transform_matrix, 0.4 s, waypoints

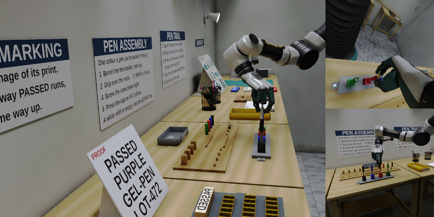R 441 -354 130, 0 0 -100, -4 100 0, 15, tips 15 31 124, 24 62 125, 6 61 125, -10 40 66, -21 39 60. Base. Camera 1478 355 394, -62 -76 -20, -77 64 -5
matrix: -0.999 -0.041 -0.003 0.441 -0.041 0.999 0.001 -0.354 0.003 0.001 -1.000 0.130; gripper: 0.015; thumb: 0.015 0.031 0.124; index: 0.024 0.062 0.125; middle: 0.006 0.061 0.125; ring: -0.010 0.040 0.066; little: -0.021 0.039 0.060
base: 0.000 0.000 0.000

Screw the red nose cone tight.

matrix: -1.000 0.006 -0.004 0.441 0.006 1.000 0.002 -0.354 0.004 0.002 -1.000 0.130; gripper: 0.002; thumb: 0.015 0.038 0.124; index: 0.024 0.053 0.126; middle: 0.006 0.053 0.126; ring: -0.010 0.041 0.066
